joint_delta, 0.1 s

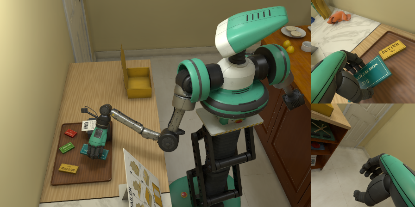R joints -16 33 23 121 64 -66 -30, 411 -319 1023, 22 13 -97, 84 48 26, 42, tips 15 19 124, 21 75 126, 4 75 126, -13 75 122, -27 77 110. L joints -19 18 64 109 -11 -105 88, 59 678 974, 10 13 -99, 85 -52 2, 52, tips 16 -16 125, 21 -83 126, 4 -83 126, -12 -83 121, -27 -79 109. Torso joints 397. Base. Camera -939 700 2126, 71 -24 -66, -32 -95 0

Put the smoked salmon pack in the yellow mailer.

R500500500500500500500499t500499500i500499500m500500500r500500500l500500500 L498501472544527521465485t501475494i500516498m500510498r499503501l500499500 B500500500
